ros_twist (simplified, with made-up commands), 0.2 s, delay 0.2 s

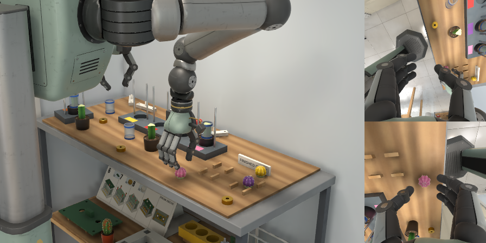R 374 -154 909, -4 0 -100, -98 21 4, 48, tips 0 -34 145, 23 32 146, 0 32 147, -23 32 146. L 337 48 1109, -3 2 -100, 83 -56 -3, 38, tips 0 29 145, 23 -27 146, 0 -27 146, -23 -27 146. Base. Camera -799 -980 1578, 76 53 -36, 57 -82 1

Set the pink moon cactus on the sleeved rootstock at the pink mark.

right_twist: {linear: {x: 0.002, y: -0.001, z: -0.081}, angular: {x: 0.02, y: 0.00, z: 0.00}}
right_gripper: {position: 0.045}
right_thumb: {thumb_x: 0.000, thumb_y: -0.010, thumb_z: 0.000}
right_index: {index_x: 0.000, index_y: 0.000, index_z: 0.000}
right_middle: {middle_x: 0.000, middle_y: 0.008, middle_z: 0.000}
right_ring: {ring_x: 0.000, ring_y: 0.000, ring_z: 0.000}
left_twist: {linear: {x: 0.000, y: 0.000, z: 0.000}, angular: {x: 0.00, y: 0.00, z: 0.00}}
left_gripper: {position: 0.038}
left_thumb: {thumb_x: 0.000, thumb_y: 0.000, thumb_z: 0.000}
left_index: {index_x: 0.000, index_y: 0.000, index_z: 0.000}
left_middle: {middle_x: 0.000, middle_y: 0.000, middle_z: 0.000}
left_ring: {ring_x: 0.000, ring_y: 0.000, ring_z: 0.000}
cmd_vel: {linear: {x: 0.000, y: 0.000}, angular: {z: 0.00}}
